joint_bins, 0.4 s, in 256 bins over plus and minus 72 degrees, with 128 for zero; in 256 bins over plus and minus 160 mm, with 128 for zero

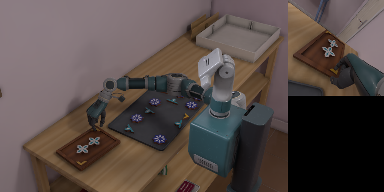R joints 78 17 -80 55 106 -63 -52, 657 43 874, 1 2 -100, 14 99 2, 13, tips 15 27 125, 15 66 125, 7 44 74, -10 40 66, -21 39 60. Torso joints 640. Base. Camera -396 1088 2091, 48 -66 -58, -81 -59 0

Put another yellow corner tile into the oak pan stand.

129 129 128 129 128 127 129 33 128 128 128 128 128 128 128 128 128 128 128 128 128 128 128 128 128 128 128
